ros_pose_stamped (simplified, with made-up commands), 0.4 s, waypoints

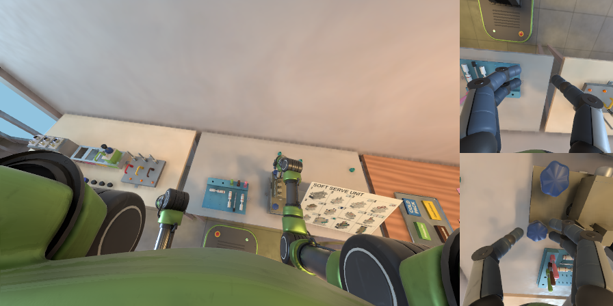R 527 -211 137, 0 0 -100, -98 -22 0, 40, tips 0 -30 145, 12 28 146, -12 27 146. L 198 295 238, 0 0 -100, 0 100 0, 48, tips 0 33 145, 12 -32 146, -12 -32 147. Base. Camera 98 11 1022, 50 8 -86, 16 -99 0
right_pose: {position: {x: 0.5268, y: -0.2111, z: 0.1367}, orientation: {x: -0.780, y: 0.626, z: 0.001, w: 0.000}}
right_gripper: {position: 0.0404}
right_thumb: {thumb_x: 0.0000, thumb_y: -0.0297, thumb_z: 0.1452}
right_index: {index_x: 0.0115, index_y: 0.0282, index_z: 0.1463}
right_middle: {middle_x: -0.0115, middle_y: 0.0274, middle_z: 0.1465}
left_pose: {position: {x: 0.1984, y: 0.2951, z: 0.2375}, orientation: {x: 0.000, y: 1.000, z: -0.001, w: 0.001}}
left_gripper: {position: 0.0483}
left_thumb: {thumb_x: 0.0000, thumb_y: 0.0333, thumb_z: 0.1452}
left_index: {index_x: 0.0115, index_y: -0.0320, index_z: 0.1465}
left_middle: {middle_x: -0.0115, middle_y: -0.0321, middle_z: 0.1466}
base: {forward: 0.0000, left: 0.0000, turn_left: 0.000}

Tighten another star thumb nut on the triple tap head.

right_pose: {position: {x: 0.5265, y: -0.2112, z: 0.1359}, orientation: {x: -0.949, y: 0.314, z: 0.002, w: -0.003}}
right_gripper: {position: 0.0428}
right_thumb: {thumb_x: 0.0000, thumb_y: -0.0298, thumb_z: 0.1452}
right_index: {index_x: 0.0115, index_y: 0.0289, index_z: 0.1468}
right_middle: {middle_x: -0.0115, middle_y: 0.0318, middle_z: 0.1466}
left_pose: {position: {x: 0.1984, y: 0.2958, z: 0.2375}, orientation: {x: 0.000, y: 1.000, z: -0.001, w: 0.001}}
left_thumb: {thumb_x: 0.0000, thumb_y: 0.0329, thumb_z: 0.1452}
left_index: {index_x: 0.0115, index_y: -0.0321, index_z: 0.1464}
left_middle: {middle_x: -0.0115, middle_y: -0.0322, middle_z: 0.1465}
base: {forward: 0.0000, left: 0.0001, turn_left: 0.000}
